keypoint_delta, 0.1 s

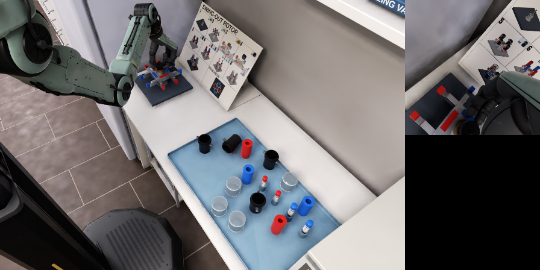R -199 830 1046, -25 94 -23, 71 34 61, 43, tips 19 25 149, 31 87 150, 8 87 150, -13 48 79. Base. Camera 949, -1 79 62, 100 2 0

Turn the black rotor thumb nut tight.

R490500508531498468506502499t500500500i500500500m500500500r500500501 B500500500
